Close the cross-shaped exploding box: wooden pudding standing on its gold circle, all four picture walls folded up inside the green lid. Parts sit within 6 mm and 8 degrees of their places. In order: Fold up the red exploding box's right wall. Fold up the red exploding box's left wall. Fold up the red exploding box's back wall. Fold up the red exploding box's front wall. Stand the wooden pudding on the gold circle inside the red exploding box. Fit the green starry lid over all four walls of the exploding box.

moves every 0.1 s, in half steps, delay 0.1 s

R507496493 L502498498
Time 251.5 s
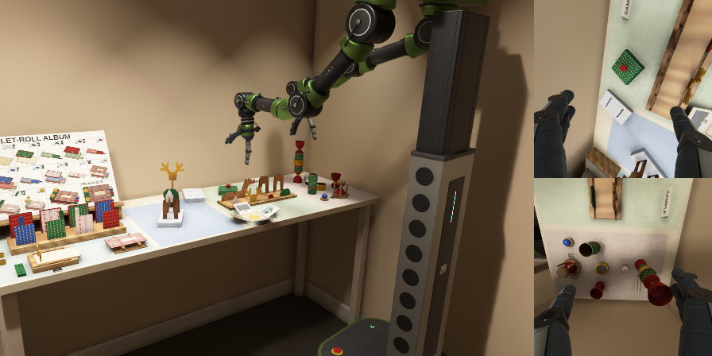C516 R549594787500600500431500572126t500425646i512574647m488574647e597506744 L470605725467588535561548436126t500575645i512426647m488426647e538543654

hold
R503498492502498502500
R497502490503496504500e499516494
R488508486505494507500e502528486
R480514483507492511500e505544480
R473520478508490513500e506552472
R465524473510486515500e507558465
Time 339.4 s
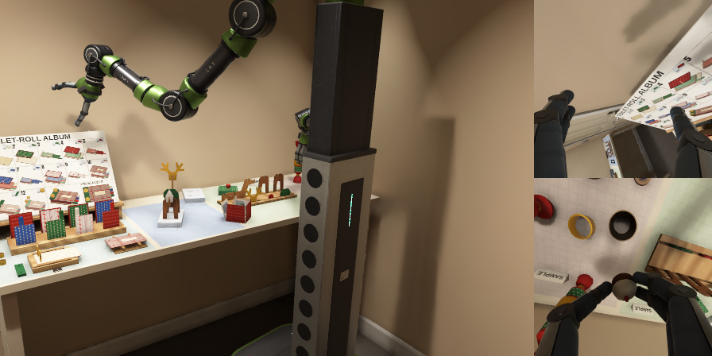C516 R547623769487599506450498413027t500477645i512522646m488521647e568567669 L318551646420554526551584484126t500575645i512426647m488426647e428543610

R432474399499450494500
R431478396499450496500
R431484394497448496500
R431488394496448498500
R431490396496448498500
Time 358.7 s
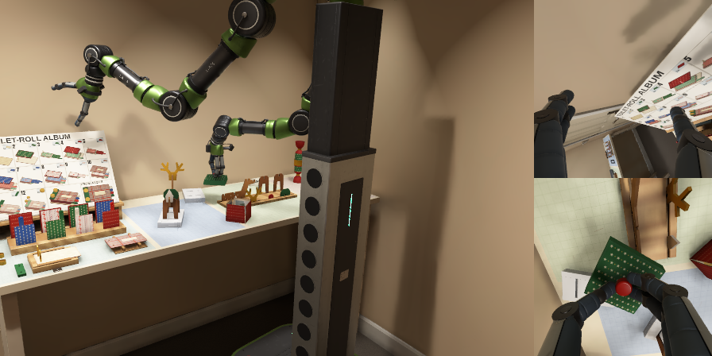C516 R447629712500600500552500415014t500483645i512514646m488514646e539562675 L318551645420554526551584484126t500575645i512426647m488426647e429543610

R550478363500514500500
R560486367500514500500
R569496370500514500500
R579506375498512498500
R586516382498512498500
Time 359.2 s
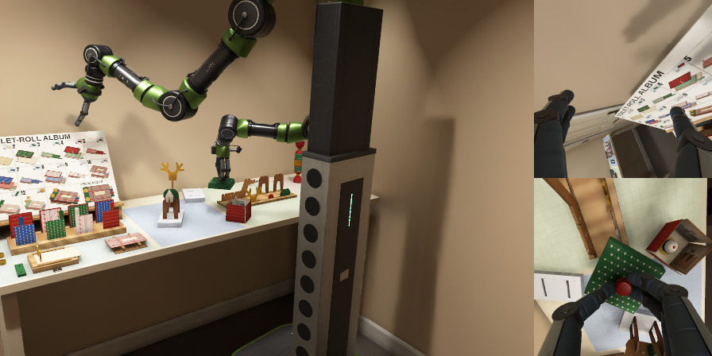C516 R457625685499600501544501410014t500483645i512514646m488514646e551566667 L318551645420554526551584484126t500575645i512426647m488426647e429543610

R591524391498512500500
R588528409498512500500
R578528427498510500500
R554520455
hold
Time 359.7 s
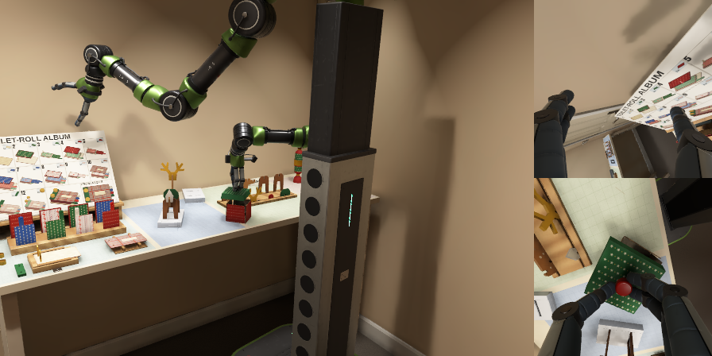C516 R474630665500600500537500407014t500483645i512514646m488514646e564567666 L318551645420554526551584484126t500575645i512426647m488426647e428543610

hold
hold
hold
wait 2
R502504498500502500500
R502508498
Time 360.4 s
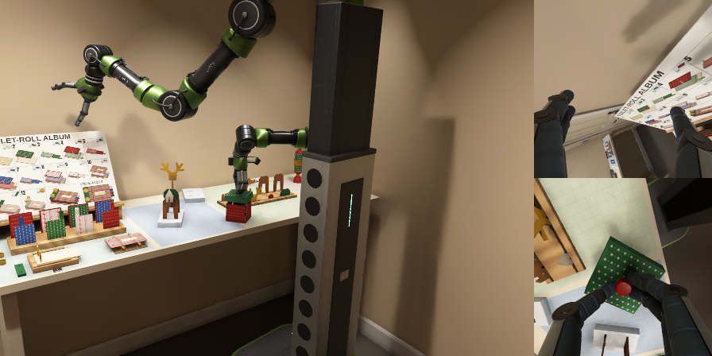C516 R476631664500600500536500407014t500483645i512514646m488514646e567567666 L318551645420554526551584484126t500575645i512426647m488426647e428543610

R502512498
R502514498500502500500
R502514498
R502514498
R504514499
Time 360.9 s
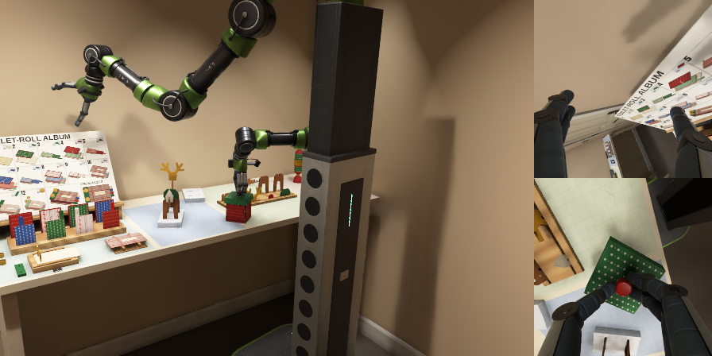C516 R476634663500600500535499406014t500483645i512514646m488514646e566567666 L318551646420554526551584484126t500575645i512426647m488426647e428543610

R504514501
R504514501
R502514500
R502514500
R502516500
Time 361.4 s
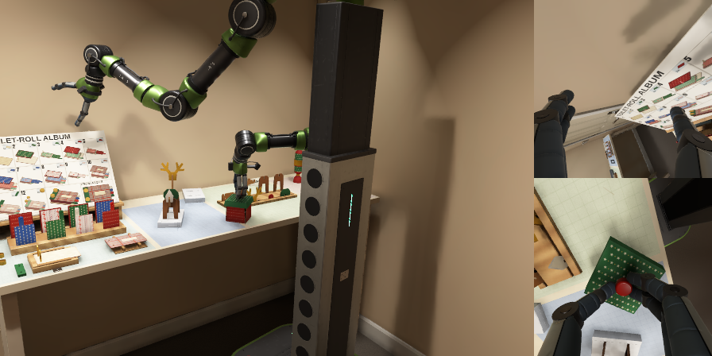C516 R476637663500600500535499406014t500483645i512514646m488514646e566567666 L318551646420554526551584484126t500575645i512426647m488426647e428543610

R502516500
R502514498
R504510499
R504506499
R502498500
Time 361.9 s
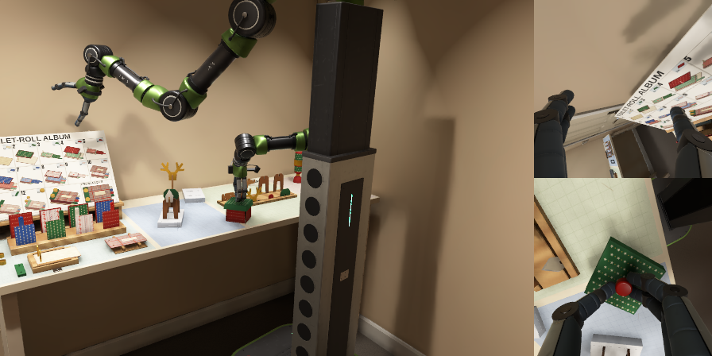C516 R476640663500600500535499406014t500483645i512513646m488514646e565567666 L318551645420554526551584484126t500575645i512426647m488426647e428543610

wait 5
Rt500506498i500495499m500494498
R504496501t500503499i500498499m500498499
R504494501t500499500i500501500m500501500
R504490499t500498500i500502500m500502500
R504474499t500497500i500503500m500503500
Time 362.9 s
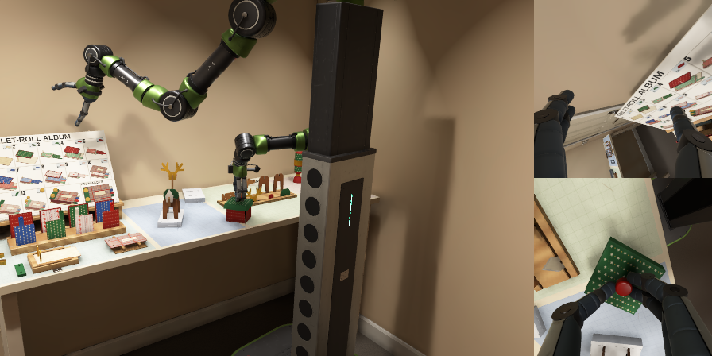C516 R476639663500600499535499406015t500482645i512514646m488515646e565567666 L318551645420554526551584484126t500575645i512426647m488426647e428543610

R504454499t500496500i500504500m500504500
R514432500t500490500i500512500m500512500
R526420501t500486500i500516500m500515500
R540426501t500489500m500513500
R548440500
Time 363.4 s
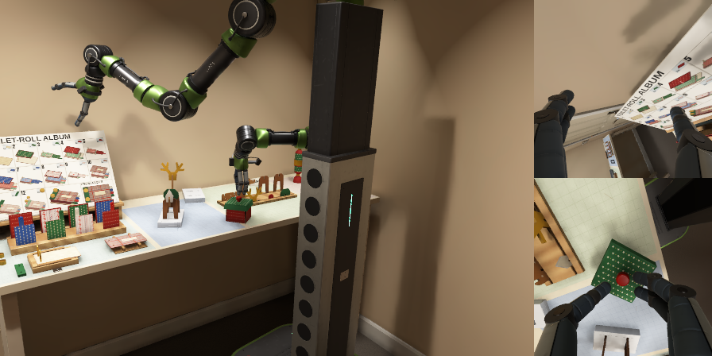C516 R478630663500600500535499406035t500472645i512525647m488525647e568567666 L318551645420554526551584484126t500575645i512426647m488426647e428543610

R540462501
hold
Ri500501500
hold
hold
